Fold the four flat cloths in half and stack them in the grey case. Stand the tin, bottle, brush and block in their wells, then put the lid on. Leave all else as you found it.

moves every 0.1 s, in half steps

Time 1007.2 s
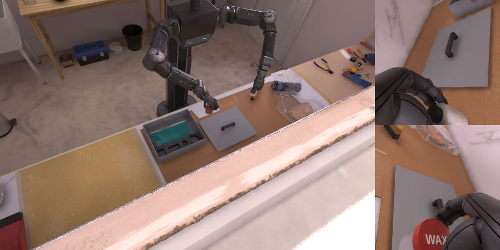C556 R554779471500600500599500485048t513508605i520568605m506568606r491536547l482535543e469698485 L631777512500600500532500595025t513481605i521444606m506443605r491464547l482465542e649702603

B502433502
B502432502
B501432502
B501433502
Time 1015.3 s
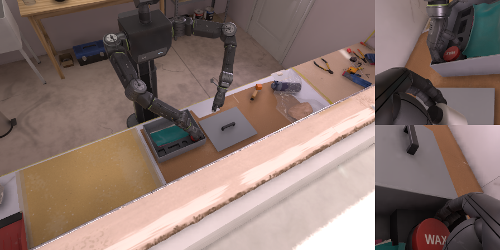C556 R534801430500600500597500477049t513507605i520568605m506568605r491536547l482535543e448723453 L565777473500600500531500595025t513481605i520444606m506443605r491464547l482465542e578702562

Rt500499500i500501500m500501500
Rt500499500i500502500m500502500
Rt500499500i500502500m500502500
Rt500498500i500503500m500503500
Rt500495500i500506500m500507500r500500502l500500501
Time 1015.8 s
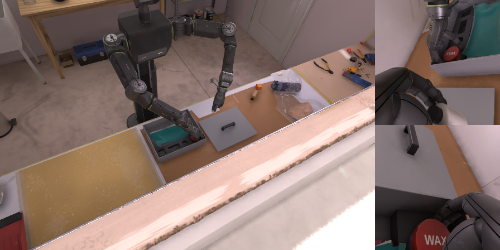C556 R535801430500600500597500477056t513503605i520572605m506572606r491536547l482535543e448723453 L565777473500600500531500595025t513481605i520444606m506443605r491464547l482465542e578702562

Rt500496500r500499503l500498505
Rt499499500r500498506l500499503
hold
Rr500500503l500500501
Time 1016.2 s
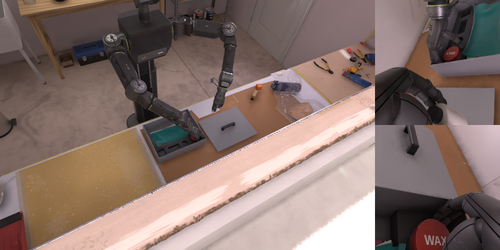C556 R535801430500600500597500477063t513501605i520576605m506577606r491534552l481534546e448723453 L565777473500600500531500595025t513481605i520444606m506443605r491464547l482465542e578702562

Rt500501500r500500502
Rr500500502l500500501
Rl501500501
Rr500500501l501500501
Rl500500501
R496496502l500500501
R496490502l500500501
R496482502
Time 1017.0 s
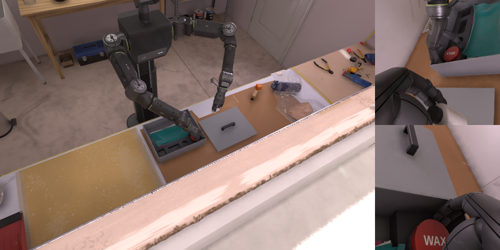C556 R535800430500600500597500477062t513502605i520576605m506577606r491534555l482533549e448723453 L565777473500600500531500595025t513481605i520444606m506443605r491464547l482465542e578702562

R496470502
R495460501
R493448500
R490438501e487454483
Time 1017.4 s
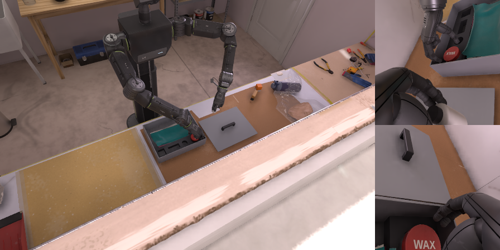C556 R534794430500600500597500477062t513502605i520576605m506577606r491534555l482533549e446718451 L565777473500600500531500595025t513481605i520444606m506443605r491464547l482465542e578702562

R483432501
R472430500l501499501
R462440498t500501500m499499500
R453450498502502501500t500500499m499500500
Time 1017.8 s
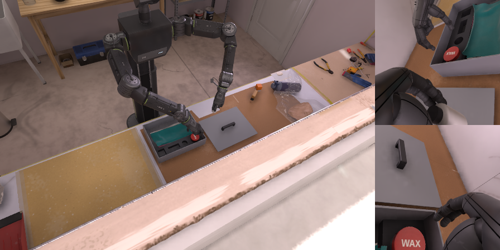C556 R530784429501600499597499477062t513502605i520576605m505577606r492534555l482533550e441709447 L565777473500600500531500595025t513481605i520444606m506443605r491464547l482465542e578702562

R439462497t500505500i500497500m500497499
R429470495502504501500t500501500i500499500m500499500e442462477
R418476493502506501500m500499500
R411480494502506501500t500499500
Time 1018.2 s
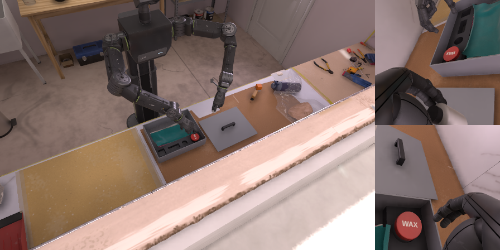C556 R521779428500600500597500475059t513504604i520575605m505575605r492534555l482532550e431702443 L565777473500600500531500595025t513481605i520444606m506443605r491464547l482465542e578702562

R408482494502508501500
R408486494502508501500t500501500
R410488495500508500500i500499500m500499500
R413492495500506500500i500499500m500499500e429484495
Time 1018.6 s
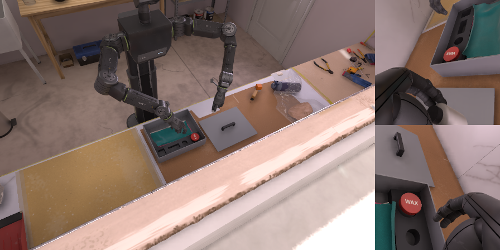C556 R507776427500600500595500470058t513504604i520575605m505575605r492534555l482532550e417699441 L565777473500600500531500595025t513481605i520444606m506443605r491464547l482465542e578702562

R415494494502506501500t500506500i500497500m500497500
R417494495502506501500t500501500i500499500m500499500
R417496495502508501500m500499500
R419494496500508500500t500499500i500499500
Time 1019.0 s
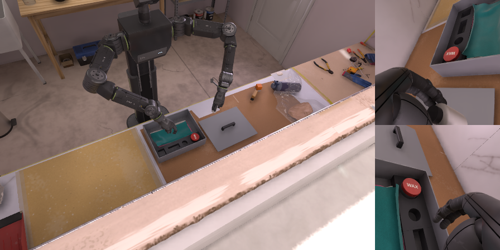C556 R491775426500600500594500466055t513506604i520573605m505573605r492534555l482532550e405697441 L565777473500600500531500595025t513481605i520444606m506443605r491464547l482465542e578702562

R419496496500508500500i500499500
R418496498499508502500t500501500
R422498498501508503500m500499500
R428498497502506501500
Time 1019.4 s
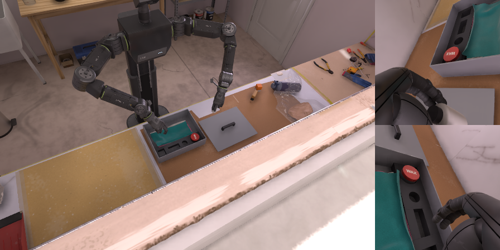C556 R478775425500600500592500462053t513507604i520572605m505573605r492534555l482532550e392697443 L564777473500600500531500595025t513481605i520444606m506443605r491464547l482465542e578702562

R438498498502506501500
R447498499e451512515
R459498499500504500500e460516513
R468500499500504500500e468518511
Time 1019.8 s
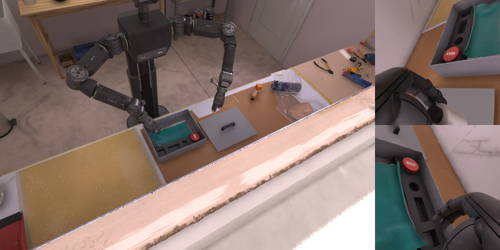C556 R471775424500600500591500460053t513507604i520572605m505572605r492534555l482532550e383698446 L564777473500600500531500595025t513481605i520444606m506443605r491464547l482465542e578702562

hold
R490500501
hold
hold
hold
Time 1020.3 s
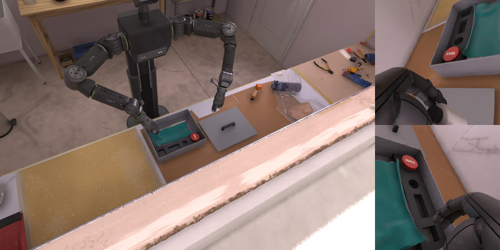C556 R468775424500600500591500458053t513507604i520572605m505572605r492534555l482532550e380699447 L564777473500600500531500595025t513481605i520444606m506443605r491464547l482465542e578702562

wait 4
L493498496
L485498486
L476498474
R499500502 L468498464
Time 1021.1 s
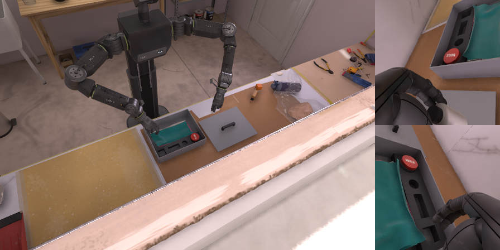C556 R469775424500600500591500458053t513507604i520572605m505572605r492534555l482532550e380699447 L563777471500600500531500595025t513481605i520444606m506443605r491464547l482465542e577701560

L458498454
L451498445
L443498439
L441498435
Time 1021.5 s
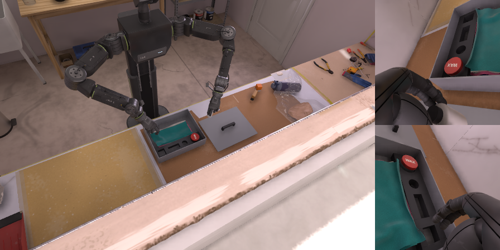C556 R469775424500600500591500458053t513507604i520572605m505572605r492534555l482532550e380700447 L555777462500600500531500595025t513481605i520444606m506443605r491464547l482465542e575701550

L441498435498502499500e471498423
L438498435e470500424
L440498437498502499500e466500424
L440498437e464504427
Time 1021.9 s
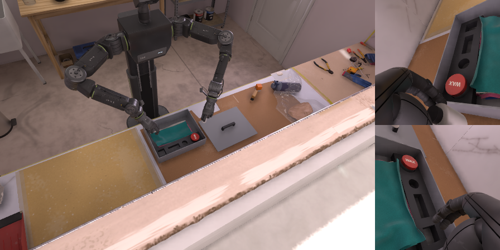C556 R469775424500600500591500458053t513507604i520572605m505572605r492534555l482532550e380700447 L546777451500600500532500595025t513481605i520444606m506443605r491464547l482465542e571701538

L439498438500502500500e459502427
L439498438e459510432
L439498438498502499500e456510432
L439500438498502499500e451512434
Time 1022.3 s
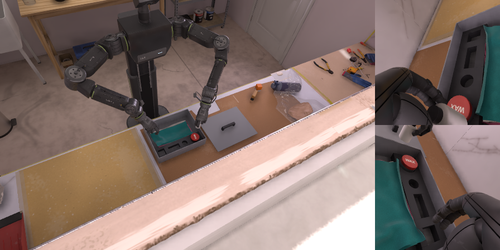C556 R468775424500600500591500458053t513507604i520572605m505572605r492534555l482532550e380700447 L537777442500600501532499595025t513481605i520444606m506443605r491464547l482465542e564702527

L437502437498504499500
L436506436498506499500
L436512439
L442518445498506499500
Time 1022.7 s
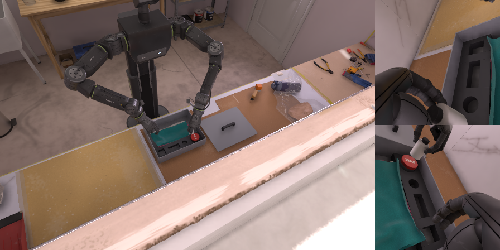C556 R468775424500600500591500458053t513507604i520572605m505572605r492534555l482532550e380700447 L527778431500600501535499594025t513481605i520444606m506443605r491464547l482465542e555705516

L452524455
L466528468
L479532481
L490530489
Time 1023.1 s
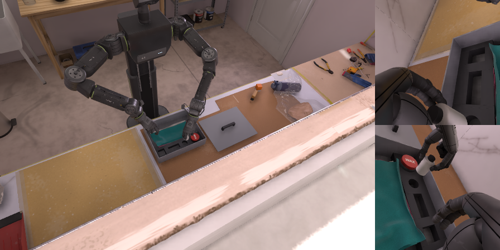C556 R468775424500600500591500458053t513507604i520572605m505572605r492534555l482532550e380700447 L519783423501600501537499593025t513481605i520444606m506443605r491464547l482465542e548711510

hold
L497510501
hold
hold
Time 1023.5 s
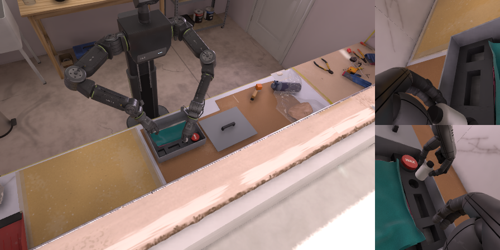C556 R468775424500600500591500458053t513507604i520572605m505572605r492534555l482532550e380700447 L518786422501600500537500593025t513481605i520444606m506443605r491464547l482465542e546713509

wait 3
L502496504
L504496505
hold
L501498505
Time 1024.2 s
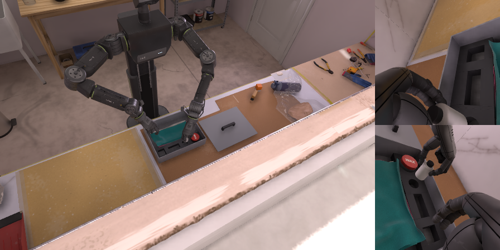C556 R468775424500600500591500458053t513507604i520572605m505572605r492534555l482532550e380700447 L519786422501600500537500593025t513481605i520444606m506443605r491464547l482465542e546713509

hold
hold
L501504503
L501512503499500502500
L498520503
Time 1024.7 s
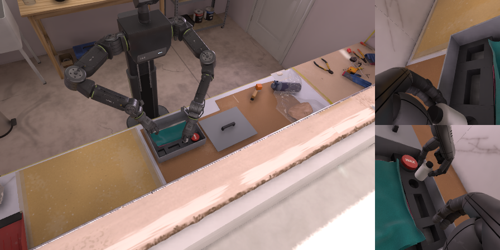C556 R468775424500600500591500458053t513507604i520572605m505572605r492534555l482532550e380700447 L519787422500600500537500593025t513481605i520444606m506443605r491464547l482465542e546714509

L498524503
L498528503
L498528503e485518494
L500526504
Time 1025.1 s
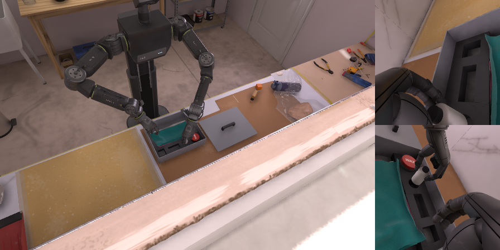C556 R468775424500600500591500458053t513507604i520572605m505572605r492534555l482532550e380700447 L518791422500600500537500593025t513481605i520444606m506443605r491464547l482465542e545717509

L500520504
L498512503
hold
hold
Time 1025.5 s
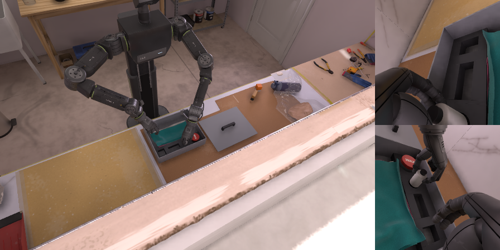C556 R468775424500600500591500458053t513507604i520572605m505572605r492534555l482532550e380700447 L518794421500600500537500593025t513481605i520444606m506443605r491464547l482465542e543719509

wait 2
L500500504t501480494
hold
L500504504500498500500
L501506505
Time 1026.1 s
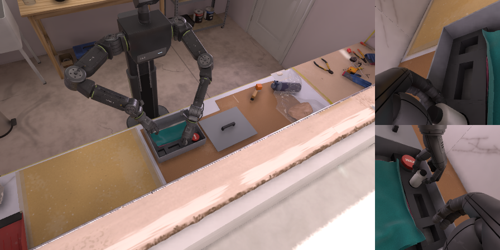C556 R468775424500600500591500458053t513507604i520572605m505572605r492534555l482532550e380700447 L518795421500600500537500593025t512481605i520444606m506443605r491464547l482465542e543719509

L501510505
L501512505
L500512504
L501512503
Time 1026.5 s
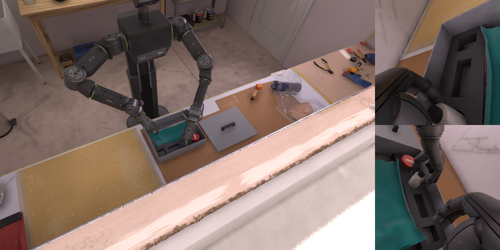C556 R468775424500600500591500458053t513507604i520572605m505572605r492534555l482532550e380700447 L518797422500600500536500593025t512481605i520444606m506443605r491464547l482465542e543721509

L501514503
L500516504
L500514504
L500510504
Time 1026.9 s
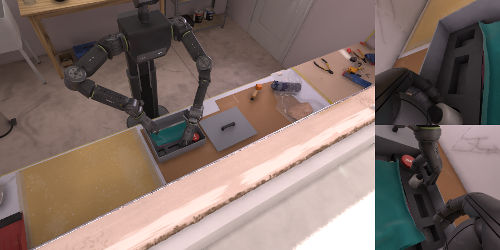C556 R468775424500600500591500458053t513507604i520572605m505572605r492534555l482532550e380700447 L518800422500600500536500593025t512481605i520444606m506443605r491464547l482465542e541723509

hold
L500502504
hold
hold
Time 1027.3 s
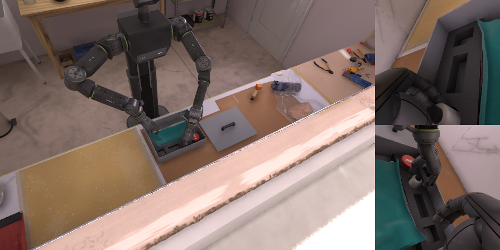C556 R468775424500600500591500458053t513507604i520572605m505572605r492534555l482532550e380700447 L518801422500600500536500593025t512481605i520444606m506443605r491464547l482465542e541724509

hold
Lt501490498i499506499m500505499
Lt501500500i500501500m500501500
Lt500501500i500499500m500499500
Lt500501500i500498500m500498500
Lt500501500i500498500m500498500
Lt500502500i500497500m500497500
Lt500507499i500491499m500493499r500501503l500501503
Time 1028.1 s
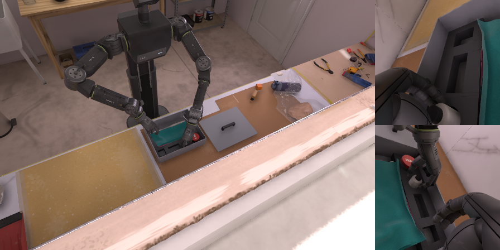C556 R468775424500600500591500458053t513507604i520572605m505572605r492534555l482532550e380700447 L518801422500600500536500593032t512484605i520441606m506440606r491464547l482465542e541724509

Lt500505499i500492499
Lt500503500i500495500r500502504l501502505
Li500499500r500501504l500500503
Lr500500503l500500502
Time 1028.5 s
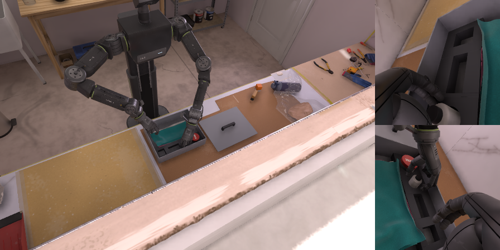C556 R468775424500600500591500458053t513507604i520572605m505572605r492534555l482532550e380700447 L518801422500600500536500593043t512489604i520433605m506434605r491466552l482466548e541724509

Lt501499500r500499503l500500501
Lr500500502l500500501
hold
Ll501500501
Lr500500501
hold
L500490504l500501501
L500480504
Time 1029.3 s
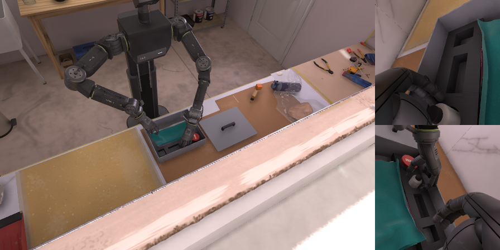C556 R468775424500600500591500458053t513507604i520572605m505572605r492534555l482532550e380700447 L518801422500600500536500593042t513488604i520433605m506433605r492466555l482467549e541724509

L501468505
L500458504t500501500i500499500m500499500
L501444505
L503436507t500502500i500498500m500498500
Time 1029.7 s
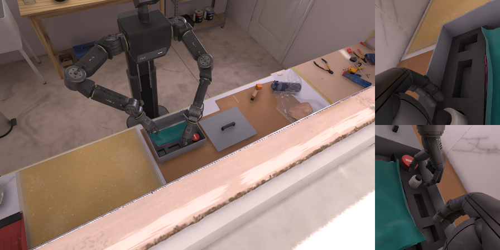C556 R468775424500600500591500458053t513507604i520572605m505572605r492534555l482532550e380700447 L518795422500600500536500593043t513488604i520433605m506433605r492466555l482467550e544719509

L508428514e529446510
L515428525t500502500i500498500m500498500e536442517
L522438537502498501500e541448524
L529454545502496501500t500502500i500498500m500498500e543454533
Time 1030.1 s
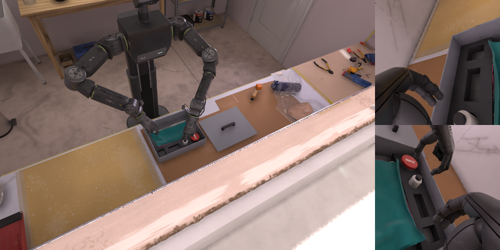C556 R468775424500600500591500458053t513507604i520572605m505572605r492534555l482532550e380700447 L520784424500600500536500593047t513490604i520431605m506431605r492466555l482467550e550710512

L537466555502490501500i500499500e547456539
L543474565500486500500t500502500i500498500m500498500e550454546
L548478572500482500500i500499500e550452553
L551480579500480500500t500502500i500498500e550458557
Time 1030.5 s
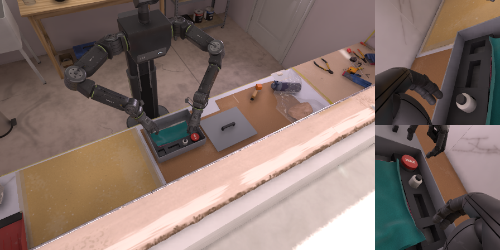C556 R468775424500600500591500458053t513507604i520572605m505572605r492534555l482532550e380700447 L526779432500600500530500595051t513492604i520429605m506429605r492466555l482467550e558701519

L553484583502478501500i500499500e551464567
R501498503 L554488585502478501500i500499500m500499500e548476568
L552490584502478501500t500501500i500499500e546484571
L549494582502480501500t500501500m500498500e542492571
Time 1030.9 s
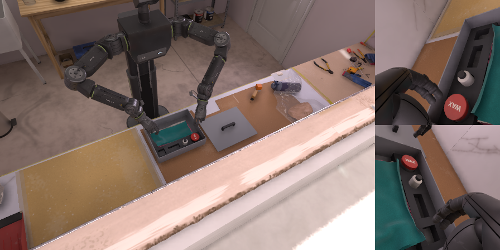C556 R468775424500600500591500458053t513507604i520572605m505572605r492534555l482532550e380700447 L536776447500600500517500599053t512494604i520428605m506428605r492466555l482467550e566696530

L546494579500482500500
L545496578500484500500t500501500i500499500
L543496577500486500500
L543496577502486501500t500501500i500499500
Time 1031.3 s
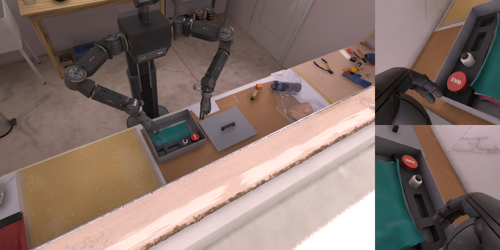C556 R469775424500600500591500458053t513507604i520572605m505572605r492534555l482532550e380700447 L544776459500600499507501600056t512494604i520427605m506427605r492466555l482467550e573696544

L543496577502486501500
L541496576502486501500t500501500i500499500m500499500e523516586
L539496572500486500500
L535498567500488500500t500501500
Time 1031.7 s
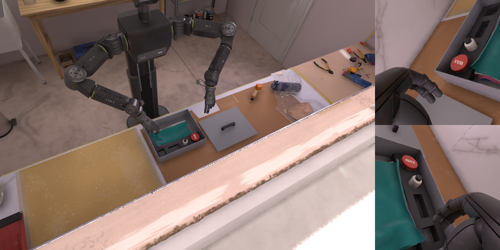C556 R469775424500600500591500458053t513507604i520572605m505572605r492534555l482532550e380699447 L551775471500600499499501600057t512495604i520426605m506426605r492466555l482467550e577698558

L530498560500488500500
L526498550
L519498539503494499500
L514500531503496499500
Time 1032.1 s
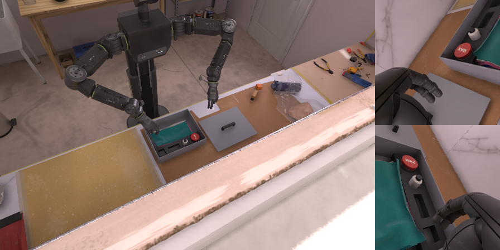C556 R469775424500600500591500458053t513507604i520572605m505572605r492534555l482532550e380699447 L556775480500600499494501600058t512496604i520426605m506426605r492466555l482467550e578700568

L507500520500496500500
L503500511500498500500
hold
hold
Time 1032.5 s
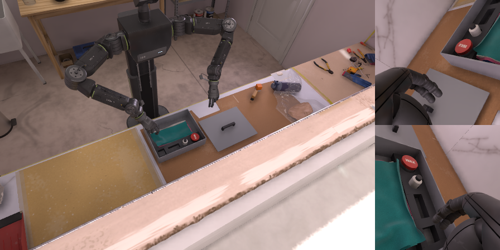C556 R469775424500600500591500458053t513507604i520572605m505572605r492534555l482532550e380699447 L557775482500600500492500600058t512496604i520426605m506426605r492466555l482467550e578700570

hold
L499498502
hold
B500503500
B500509500
B500516500
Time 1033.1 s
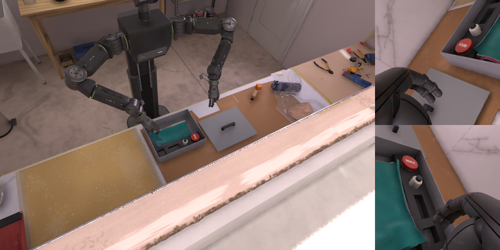C556 R469775424500600500591500458053t513507604i520572605m505572605r492534555l482532550e382699447 L557775482500600500492500600058t512496604i520426605m506426605r492466555l482467550e579700571

B500523500
B500530500
B500536500
B500541500
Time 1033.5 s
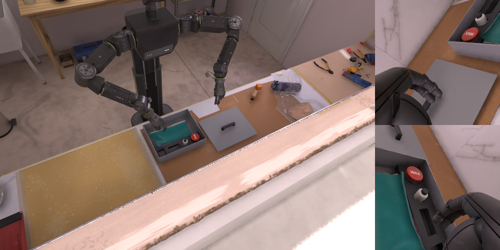C556 R479775430500600500591500458053t513507604i520572605m505572605r492534555l482532550e393699454 L567775488500600500492500600058t512496604i520426605m506426605r492466555l482467550e590700578

B500545499
B500550499
B500555500
B500559500
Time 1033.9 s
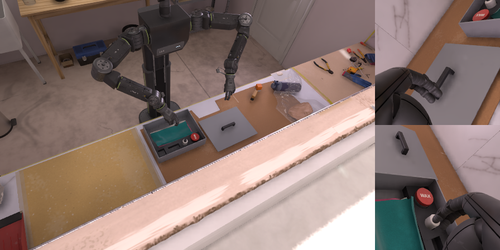C556 R499775442500600500591500458053t513507604i520572605m505572605r492534555l482532550e411699465 L587775500500600500493500600058t512496604i520426605m506426605r492466555l482467550e609700588

B500562500
B500564500
B500566500
B500568500
